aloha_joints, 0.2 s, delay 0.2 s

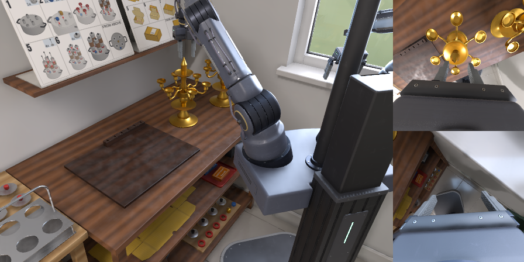R joints -9 -17 -5 130 -30 56 26, 307 -271 304, 25 -5 -97, -17 -99 0, 110. L joints 10 40 18 54 -31 89 -168, 587 298 331, 0 0 -100, 11 -99 0, 46. Torso joints 539. Base. Camera -704 604 799, 81 -23 -54, -25 -97 3
[0.175, 0.696, 0.312, 0.950, -0.546, 1.546, -2.938, 0.41, -0.164, -0.295, -0.092, 2.275, -0.526, 0.976, 0.459, 1.00, 0.539, 0.000, 0.000, 0.000]

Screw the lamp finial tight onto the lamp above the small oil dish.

[0.061, 0.597, 0.336, 1.174, -0.529, 1.494, -2.734, 0.55, -0.164, -0.294, -0.092, 2.275, -0.526, 0.976, 0.458, 1.00, 0.539, 0.000, 0.000, 0.000]
